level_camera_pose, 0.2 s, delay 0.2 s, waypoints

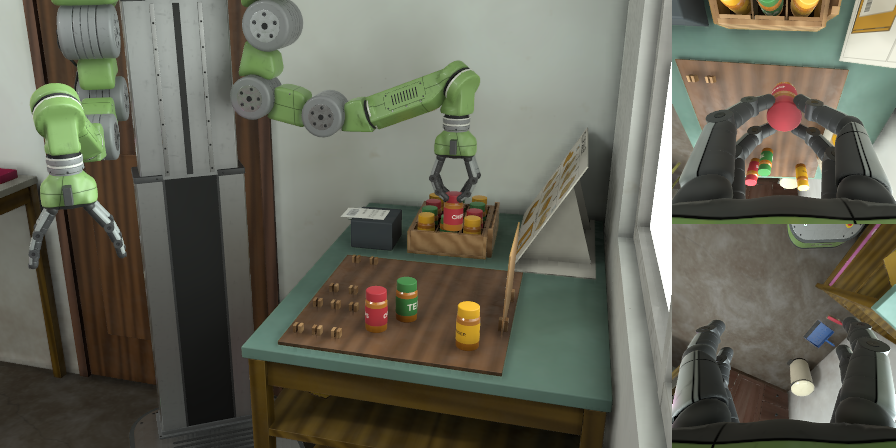R -468 481 1229, 0 100 0, 95 0 30, 126, tips 18 -74 147, 18 74 147, -18 74 147, -18 -74 147. L 259 506 1618, 0 100 -1, 96 0 -27, 19, tips 19 17 146, 18 -17 146, -18 -16 146, -18 16 146. Base. Camera 1502, -1 33 94, 100 2 0
R383620557500600500595500530126t500500500i500500500m500500500r500500500 L565626654500600499596500473019t500500500i500500500m500500500r500500500 B500500500

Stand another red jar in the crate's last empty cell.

L570627680500600500596500473004t500488495i500518492m500517493r500483493
